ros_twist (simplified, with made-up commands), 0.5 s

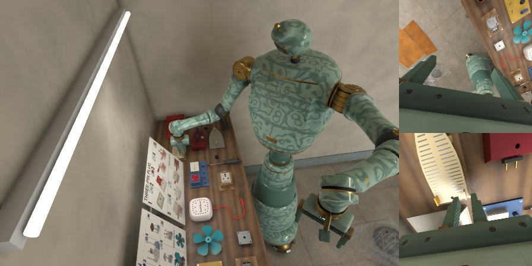R 339 -494 915, -1 -1 -100, -71 70 0, 22. L 549 364 1314, 0 0 -100, 0 -100 0, 110. Base. Camera 969 378 2037, -50 -54 -68, -66 74 -11

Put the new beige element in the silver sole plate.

right_twist: {linear: {x: 0.002, y: 0.000, z: -0.057}, angular: {x: 0.01, y: 0.02, z: 0.02}}
right_gripper: {position: 0.022}
left_twist: {linear: {x: 0.000, y: 0.000, z: 0.000}, angular: {x: 0.00, y: 0.00, z: 0.00}}
left_gripper: {position: 0.110}
cmd_vel: {linear: {x: 0.000, y: 0.000}, angular: {z: 0.000}}
